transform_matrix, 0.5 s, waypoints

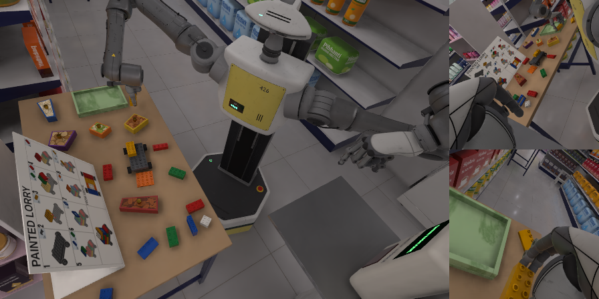R 220 -515 74, 0 0 -100, -70 -71 0, 57, tips 13 14 134, 25 88 135, 7 88 135, -11 46 61. L 269 397 379, 0 1 -100, -42 91 1, 55, tips 11 -2 134, 16 -100 136, 7 -47 80, -11 -44 71. Base. Camera 839 191 867, -60 -20 -77, -49 85 16
right matrix: 0.710 -0.704 0.002 0.220 -0.704 -0.710 -0.001 -0.515 0.002 0.000 -1.000 0.074; gripper: 0.057; thumb: 0.013 0.014 0.134; index: 0.025 0.088 0.135; middle: 0.007 0.088 0.135; ring: -0.011 0.046 0.061
left matrix: -0.907 -0.421 -0.001 0.269 -0.421 0.907 0.007 0.397 -0.002 0.006 -1.000 0.379; gripper: 0.055; thumb: 0.011 -0.002 0.134; index: 0.016 -0.100 0.136; middle: 0.007 -0.047 0.080; ring: -0.011 -0.044 0.071
base: 0.000 0.000 0.000

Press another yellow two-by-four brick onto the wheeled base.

right matrix: 0.756 -0.654 -0.002 0.314 -0.654 -0.756 -0.002 -0.415 -0.001 0.003 -1.000 0.103; gripper: 0.043; thumb: 0.016 0.052 0.125; index: 0.024 0.069 0.132; middle: 0.007 0.069 0.130
left matrix: -0.907 -0.421 -0.002 0.271 -0.421 0.907 0.005 0.397 0.000 0.006 -1.000 0.378; thumb: 0.010 -0.003 0.134; ring: -0.011 -0.044 0.070
base: 0.000 0.000 -0.001
